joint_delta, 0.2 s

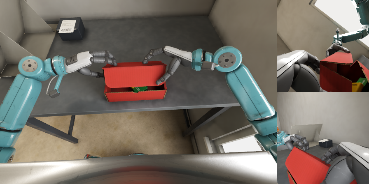R joints 24 32 -21 117 77 -59 18, 427 -65 1002, -22 73 -65, 87 45 21, 76, tips 16 0 125, 21 90 125, 4 93 125. L joints 21 31 -15 103 108 -60 -69, 452 99 990, 20 -72 -67, -12 66 -74, 62, tips 16 -9 124, 21 -86 126, 4 -84 125. Torso joints 330. Base. Camera 127 -3 1369, 50 -2 -86, -4 -100 0

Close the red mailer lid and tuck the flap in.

R474497505494517542384496t499503500i500497500m500498500 L500500500501499500500501t500500500i500501500m500500500 B500500500
